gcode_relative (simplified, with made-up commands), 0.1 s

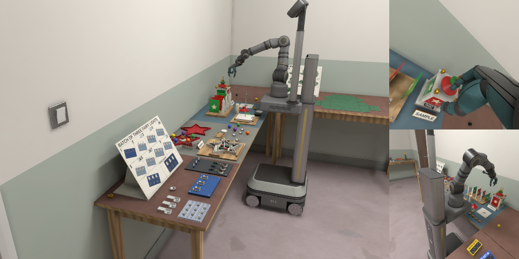R 464 -93 1050, 0 1 -100, 95 -31 0, 17, tips 12 18 104, 13 60 106, 5 36 62. Base. Camera -189 2567 1640, 32 -87 -37, -94 -35 -1

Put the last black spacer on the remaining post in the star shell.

G91 G1 X1.8 Y-27.6 Z-3.6 A-0.1 B0.2 C-3.3 S17.2
